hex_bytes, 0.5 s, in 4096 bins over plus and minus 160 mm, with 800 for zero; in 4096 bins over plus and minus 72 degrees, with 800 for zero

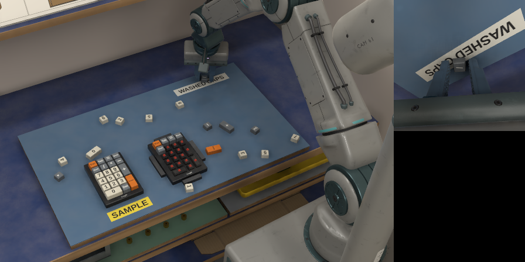R 52 1072 1250, 0 98 20, -100 0 1, 26. Camera 1104, 2 72 70, 100 -3 0

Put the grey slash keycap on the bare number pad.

7E180D717800800800FFF
